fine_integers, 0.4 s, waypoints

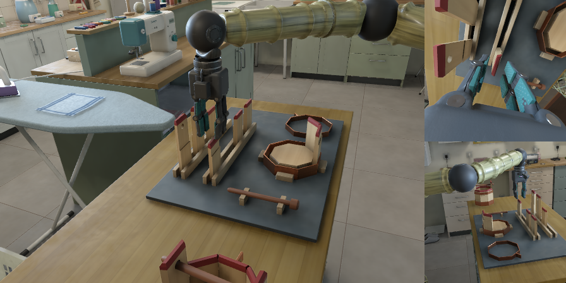R 891 -187 161, 0 0 -100, -99 12 1, 34. Camera 670 530 532, 26 -84 -48, -96 -27 -5
89137,-18678,16144,20769,-23546,-80,3389

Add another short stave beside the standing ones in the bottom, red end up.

89106,-18333,12542,20822,-23509,-58,3389
